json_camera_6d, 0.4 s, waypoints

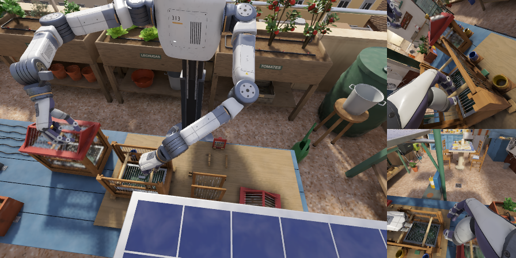R -415 17 658, 53 54 65, -29 84 -45, 29, tips 15 25 125, 24 69 126, 6 69 125, -10 40 66, -21 39 59. L -173 173 801, -4 71 70, 99 10 -4, 7, tips 15 -35 124, 24 -57 125, 6 -57 126, -10 -43 56, -22 -41 51. Base. Camera 923, 3 -59 -81
{"right": {"position": [-0.415, 0.017, 0.658], "rotation": [0.794, -0.049, -0.606, -0.292, 0.843, -0.451], "gripper": 0.029, "thumb": [0.015, 0.025, 0.125], "index": [0.024, 0.069, 0.126], "middle": [0.006, 0.069, 0.125], "ring": [-0.010, 0.040, 0.066], "little": [-0.021, 0.039, 0.059]}, "left": {"position": [-0.173, 0.173, 0.801], "rotation": [0.101, -0.695, 0.711, 0.994, 0.101, -0.042], "gripper": 0.007, "thumb": [0.015, -0.035, 0.124], "index": [0.024, -0.057, 0.125], "middle": [0.006, -0.057, 0.126], "ring": [-0.010, -0.043, 0.056], "little": [-0.022, -0.041, 0.051]}, "base": [0.000, 0.000, 0.000]}

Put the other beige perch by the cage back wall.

{"right": {"position": [-0.386, 0.023, 0.645], "rotation": [0.819, -0.039, -0.573, -0.282, 0.842, -0.459], "gripper": 0.021, "thumb": [0.015, 0.029, 0.124], "index": [0.024, 0.066, 0.125], "middle": [0.006, 0.068, 0.125], "ring": [-0.011, 0.040, 0.066], "little": [-0.021, 0.038, 0.059]}, "left": {"position": [-0.172, 0.174, 0.801], "rotation": [0.101, -0.696, 0.711, 0.994, 0.101, -0.043], "gripper": 0.010, "thumb": [0.015, -0.033, 0.125], "index": [0.024, -0.060, 0.125], "middle": [0.006, -0.060, 0.126], "ring": [-0.010, -0.042, 0.056], "little": [-0.021, -0.041, 0.051]}, "base": [0.000, 0.000, 0.000]}
